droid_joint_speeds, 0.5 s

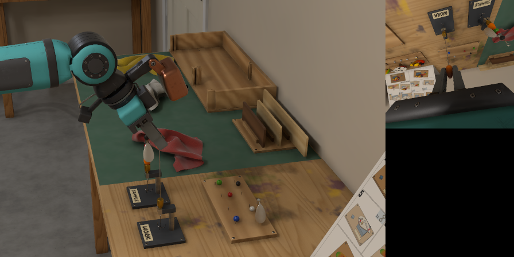R joints -23 -23 111 -2 58 4, 511 180 230, 53 18 -83, -33 95 0, 15. Camera 643 -936 826, -5 89 -45, 100 6 1

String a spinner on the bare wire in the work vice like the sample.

[0.00, -0.01, 0.11, 0.00, -0.10, 0.00, 0.92]
